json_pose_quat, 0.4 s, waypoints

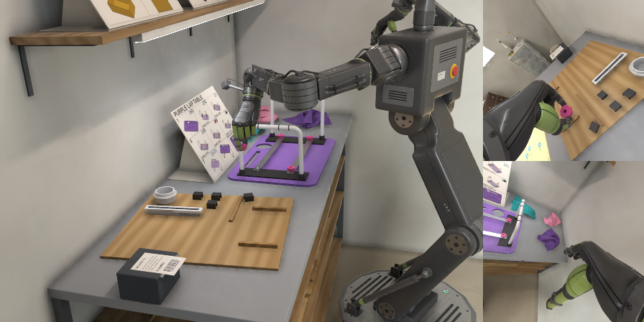R 353 -344 410, -1 0 -100, 100 -1 -1, 96, tips 15 -12 123, 21 106 124, 4 106 125, -13 107 122, -28 104 102. L 333 521 213, 0 -1 -100, 39 -92 1, 13, tips 15 -28 124, 15 -65 125, 7 -45 62, -10 -43 56, -22 -42 51. Base. Camera -748 1549 742, 68 -64 -36, -70 -71 -5
{"right": {"position": [0.353, -0.344, 0.410], "rotation": [0.002, -0.709, -0.705, 0.003], "gripper": 0.096, "thumb": [0.015, -0.012, 0.123], "index": [0.021, 0.106, 0.124], "middle": [0.004, 0.106, 0.125], "ring": [-0.013, 0.107, 0.122], "little": [-0.028, 0.104, 0.102]}, "left": {"position": [0.333, 0.521, 0.213], "rotation": [0.004, 0.980, 0.197, 0.002], "gripper": 0.013, "thumb": [0.015, -0.028, 0.124], "index": [0.015, -0.065, 0.125], "middle": [0.007, -0.045, 0.062], "ring": [-0.010, -0.043, 0.056], "little": [-0.022, -0.042, 0.051]}, "base": [0.000, 0.000, 0.000]}

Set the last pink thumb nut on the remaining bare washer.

{"left": {"position": [0.407, 0.403, 0.255], "rotation": [0.009, 0.978, 0.207, 0.001], "gripper": 0.000, "thumb": [0.015, -0.039, 0.121], "index": [0.017, -0.054, 0.122], "ring": [-0.010, -0.042, 0.057], "little": [-0.021, -0.042, 0.051]}}
